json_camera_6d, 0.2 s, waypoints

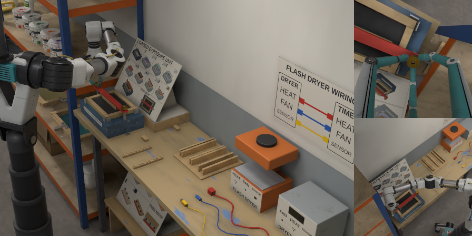R -405 -176 2651, 0 86 51, -47 -45 76, 24, tips 0 -17 199, 16 10 199, -17 10 199. Base. Camera 1331, 1 -86 -50
{"arm": {"position": [-0.405, -0.176, 2.651], "rotation": [-0.885, 0.235, -0.403, -0.466, -0.452, 0.760], "gripper": 0.024, "thumb": [0.000, -0.017, 0.199], "index": [0.016, 0.010, 0.199], "middle": [-0.017, 0.010, 0.199]}, "base": [0.000, 0.000, 0.000]}

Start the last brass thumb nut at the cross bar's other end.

{"arm": {"position": [-0.405, -0.176, 2.651], "rotation": [-0.645, 0.393, -0.655, -0.764, -0.331, 0.554], "gripper": 0.025, "thumb": [0.000, -0.018, 0.199], "index": [0.017, 0.011, 0.199], "middle": [-0.018, 0.010, 0.199]}, "base": [0.000, 0.000, 0.000]}
